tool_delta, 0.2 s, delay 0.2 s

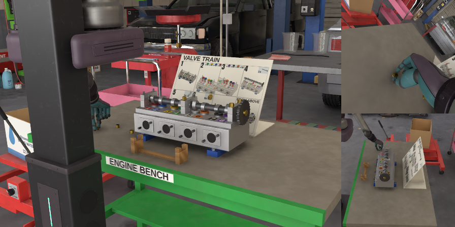R -311 483 1567, 0 100 0, 26 0 97, 7, tips 15 32 125, 15 64 126, 6 43 74, -10 40 66, -21 39 60. Base. Camera 499, -1 27 96, 100 3 0

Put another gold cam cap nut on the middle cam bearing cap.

R500500501500500500493t500506500i501492500m500500501r500500500l500500501 B500500500
